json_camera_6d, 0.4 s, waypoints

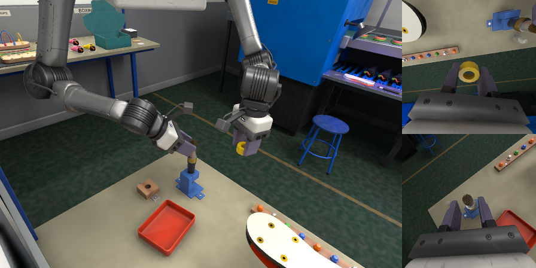R -42 34 697, 67 45 59, 31 55 -77, 36. L 117 29 627, -8 82 56, -46 -53 71, 38. Base. Camera 1430, 8 -82 -56
{"right": {"position": [-0.042, 0.034, 0.697], "rotation": [0.672, -0.703, -0.235, 0.310, 0.555, -0.772], "gripper": 0.036}, "left": {"position": [0.117, 0.029, 0.627], "rotation": [-0.882, 0.200, -0.426, -0.463, -0.531, 0.710], "gripper": 0.038}, "base": [0.000, 0.000, 0.000]}

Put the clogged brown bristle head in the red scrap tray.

{"right": {"position": [-0.021, 0.045, 0.713], "rotation": [0.672, -0.703, -0.235, 0.310, 0.555, -0.772], "gripper": 0.036}, "left": {"position": [0.117, 0.029, 0.627], "rotation": [-0.882, 0.199, -0.426, -0.463, -0.531, 0.710], "gripper": 0.032}, "base": [0.000, 0.000, 0.000]}
